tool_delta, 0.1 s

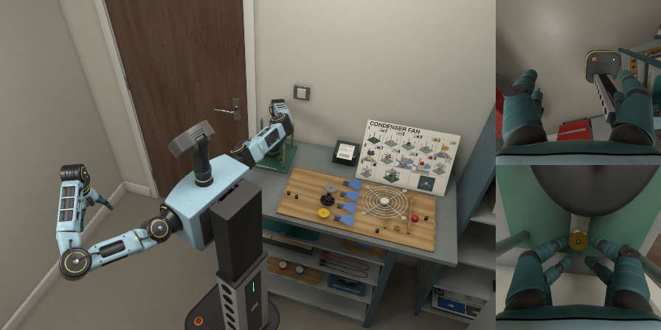R 112 1415 1700, -1 100 -7, -98 0 20, 26, tips 18 -21 131, 19 21 131, -19 18 130, -19 -18 130. L -624 1143 957, 0 100 0, 64 0 77, 112, tips 19 66 131, 19 -66 131, -19 -66 131, -19 66 131. Base. Camera 1457, -2 69 73, 100 4 0

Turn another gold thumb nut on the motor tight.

R500503500502500479482t501507501i500494501m500497501r500502501 L500500500r500500500 B500500500
